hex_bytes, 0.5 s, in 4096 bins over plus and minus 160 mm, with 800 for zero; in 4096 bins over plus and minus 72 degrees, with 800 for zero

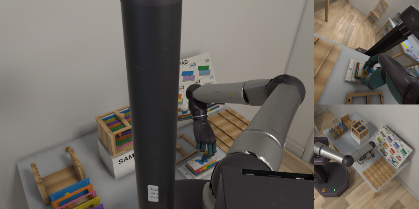R 187 756 752, 0 100 0, 27 0 -96, 27, tips 15 26 124, 24 68 125, 6 68 125, -10 41 60, -22 40 54. Base. Camera 811, -1 57 82, 100 1 0

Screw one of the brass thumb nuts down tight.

8048037A07FC80141BB2B8017F380080180F8018008008008027FE8218057F7836800800800
